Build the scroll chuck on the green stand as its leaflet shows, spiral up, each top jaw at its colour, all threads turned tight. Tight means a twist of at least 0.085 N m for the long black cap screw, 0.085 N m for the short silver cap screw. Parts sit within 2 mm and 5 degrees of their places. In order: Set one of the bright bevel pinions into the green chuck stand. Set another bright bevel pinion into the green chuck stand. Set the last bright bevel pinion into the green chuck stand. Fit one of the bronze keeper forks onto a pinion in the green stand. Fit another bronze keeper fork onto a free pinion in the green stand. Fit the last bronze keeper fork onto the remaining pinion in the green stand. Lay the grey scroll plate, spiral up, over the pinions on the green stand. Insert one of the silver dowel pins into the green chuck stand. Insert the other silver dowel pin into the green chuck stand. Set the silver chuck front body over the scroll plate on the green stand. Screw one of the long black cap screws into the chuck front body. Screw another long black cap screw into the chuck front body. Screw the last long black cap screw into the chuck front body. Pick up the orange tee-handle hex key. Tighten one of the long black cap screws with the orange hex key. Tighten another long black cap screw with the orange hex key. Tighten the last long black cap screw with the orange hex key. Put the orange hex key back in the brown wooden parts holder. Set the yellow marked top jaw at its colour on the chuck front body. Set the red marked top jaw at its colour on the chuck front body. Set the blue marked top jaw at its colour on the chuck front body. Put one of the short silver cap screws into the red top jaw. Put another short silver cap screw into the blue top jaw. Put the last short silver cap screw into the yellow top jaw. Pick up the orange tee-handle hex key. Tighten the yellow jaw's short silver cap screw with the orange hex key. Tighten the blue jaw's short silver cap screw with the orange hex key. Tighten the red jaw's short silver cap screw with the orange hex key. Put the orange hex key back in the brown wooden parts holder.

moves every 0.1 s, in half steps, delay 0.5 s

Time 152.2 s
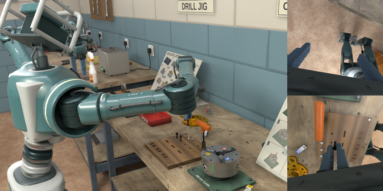C518 R534619527500600500437500422009e517572454 L415583613501600500554500416110e340536616

R522496382497414500500
R519500396498422501500
R513516425498442501500
R509532454497464500500
R505534479499482498500
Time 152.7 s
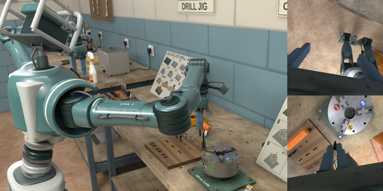C518 R539617494500600500513500401009e507575427 L415583613501600500554500416110e340536616

R503526493500494500500
hold
R501504502
hold
hold
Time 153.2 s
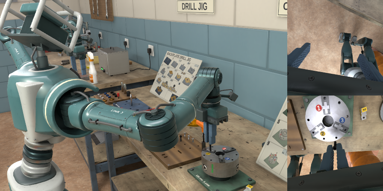C518 R543622476500600499555500416009e499577417 L415583613501600500554500416110e340536616

R500508500
R500516500500498500500
R500518500
R500514500501498502500
R500508500
hold
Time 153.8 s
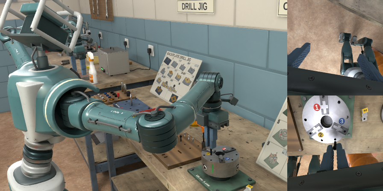C518 R543624476500600499555500416009e499578417 L415583613501600500554500416110e340536616

hold
hold
R499504498
R499508498501500502500
R500512500
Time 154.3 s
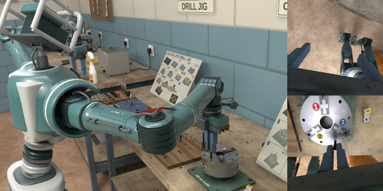C518 R543627476499600500556501417009e499578417 L415583613501600500554500416110e340536616

R500512500501500502500
R500508500
hold
hold
R500506500
R500512500
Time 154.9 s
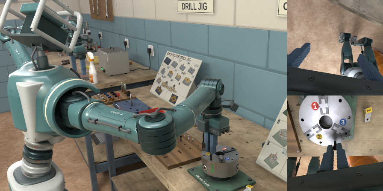C518 R543629476498600500556502417009e499579416 L415583613501600500554500416110e340536616

R500520500
R500522500
R500520500
R500514500
hold
hold
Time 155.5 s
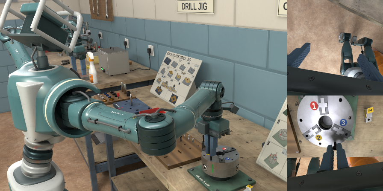C518 R543631476498600501556502417009e498579416 L415583613501600500554500416110e340536616

hold
hold
R502502499498548501500e503496500
R502502499498596501500
R502502499498620501500
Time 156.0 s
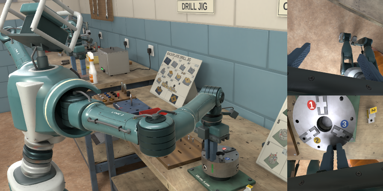C518 R542635476498600501556502417009e498580416 L415583613501600500554500416110e340536616

R502502499498622501500
R502502499497624502500
R503502498497624502500e502496499
R503502498497622502500
R503502498498622501500
R502502496498624501500
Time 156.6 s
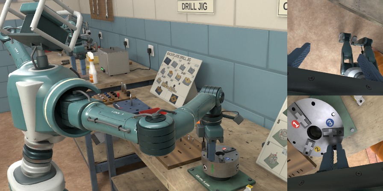C518 R542635476498600501484501401009e498579416 L415583613501600500554500416110e340536616

R502502496497624502500
R500502497497622502500
R500502497497622502500
R500502497497624502500e500494500 Le500502500
R500502497497624502500
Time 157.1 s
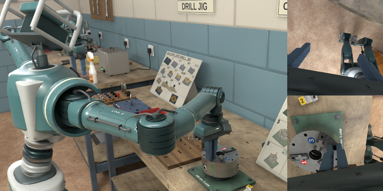C518 R542635477498600501405498469009e498579416 L415583613501600500554500416110e340536617

R500502497497622502500
R500502497497622502500
R500502497497622502500
R499502498497624502500
R499502498497624502500
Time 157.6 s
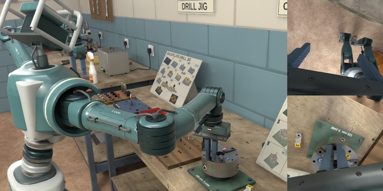C518 R543635476498600501429498570009e498579416 L415583613501600500554500416110e340536617

R499502498497622502500
R499502498497622502500e500494500 Le500502500
R499502498498622504500
R500502500500622503500
R500502500497622502500
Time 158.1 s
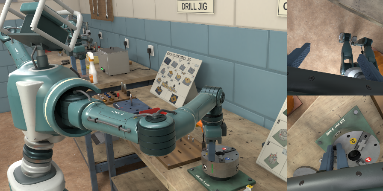C518 R543635476498600501530500595009e498579416 L415583613501600500554500416110e340536617

R500502500497624502500
R500502500498614501500
R500502500500574500500
hold
hold
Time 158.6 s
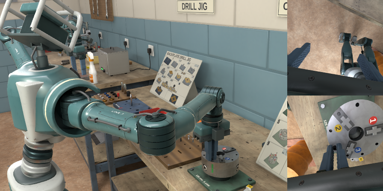C518 R543635476498600501598502518009e498579416 L415583613501600500554500416110e340536617

R502502499500500500500
R502502499500500500510
R502502499500500500506
hold
hold
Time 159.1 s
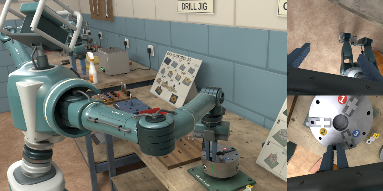C518 R542635476498600501593502464009e498579416 L415583613501600500554500416110e340536617

R500498503500490500500
R501498502500450500500
R500500500502404499500
R500500500502380499500e500494500 Le502500499
R500500500502376499500
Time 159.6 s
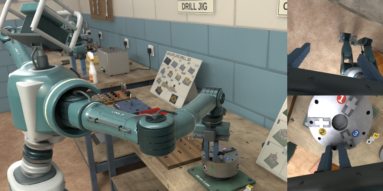C518 R543635476498600501593502463015e498579416 L415583613501600500554500416110e340536617

R501500502503374498500
R500502500502374499500
R499500498502374499500
R500498500503374498500
R500500500503374498500
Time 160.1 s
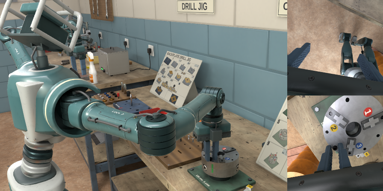C518 R543635476498600500592502539015e499579416 L415583613501600500554500416110e340536616

R500500500503374498500
R500500500502376499500e502496499
R500500500502374499500
R500500500503374498500
R500500500503374498500
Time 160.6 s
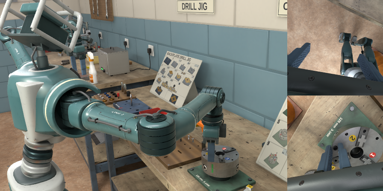C518 R543635476497600501503499600015e498580416 L415583613501600500554500416110e340536616

R500500500503376498500
R500500500502376499500
R500500500500374497500e500494500 Le500502500
R500500500503374498500
R500500500503374498500
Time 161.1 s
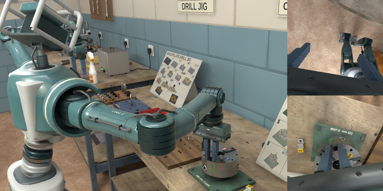C518 R543635476497600501412497547015e498579416 L415583613501600500554500416110e340536617

R500500500502374499500
R500500500502374499500
R500500500502376499500
R500500500502374499500
R500500500503374498500
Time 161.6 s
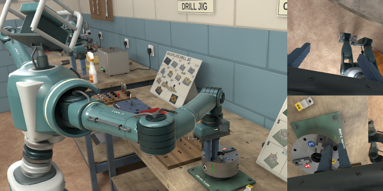C518 R543635476498600501419499441015e498579416 L415583613501600500554500416110e340536617

R500502500503374498500e500494500 Le502500499
R500500500502384499500
R500498500500424497500
R500500500500470500500
hold
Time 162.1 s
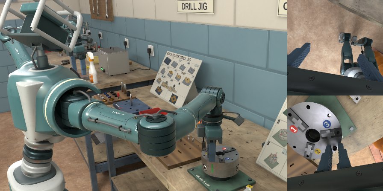C518 R543635476497600501518501402015e498580416 L415583613501600500554500416110e340536617

R500500500500500500500
hold
R500500500500500500485
hold
hold
